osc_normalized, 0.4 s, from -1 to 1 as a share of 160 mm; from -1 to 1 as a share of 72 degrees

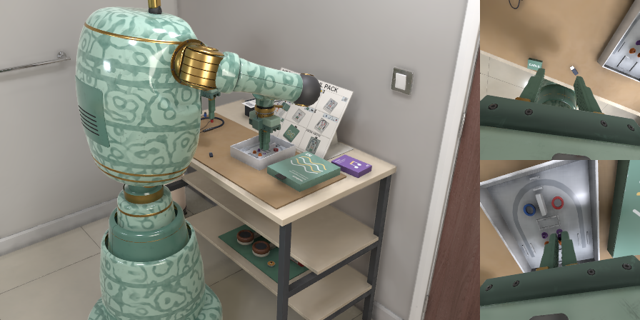R 447 -67 54, 0 0 -100, 6 -100 0, 7. L 330 122 148, 1 1 -100, 21 -98 -1, 50. Base. Camera -641 -1323 844, 55 70 -45, 79 -62 -1

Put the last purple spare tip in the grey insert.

[0.003, 0.001, -0.011, 0.000, 0.000, 0.000, 0.86, 0.000, 0.000, 0.000, 0.000, 0.000, 0.000, 0.08, 0.000, 0.000, 0.000]
